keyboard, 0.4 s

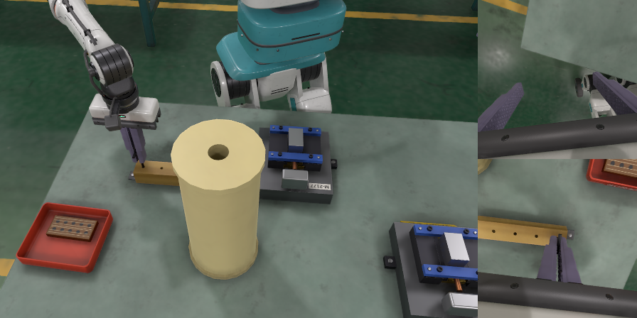R -229 701 606, 0 100 2, -99 -1 11, 4. L 606 496 810, 0 100 0, -94 0 -34, 128. Base. Camera 790, 0 76 65, 100 0 0

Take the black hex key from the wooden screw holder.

R> r51 s1 x4
